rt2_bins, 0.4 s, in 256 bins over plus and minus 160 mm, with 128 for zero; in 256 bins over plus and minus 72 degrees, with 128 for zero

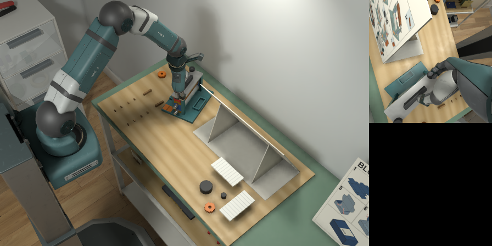R 596 128 175, 48 36 -80, -63 -48 -61, 60, tips 16 9 124, 21 84 126, 4 86 126. Base. Camera -62 -895 1467, 33 52 -78, 83 -56 -2

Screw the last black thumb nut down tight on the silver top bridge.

0 129 126 128 128 128 115 63 128 128 128 128 128 128 128 127 128 128 128 128
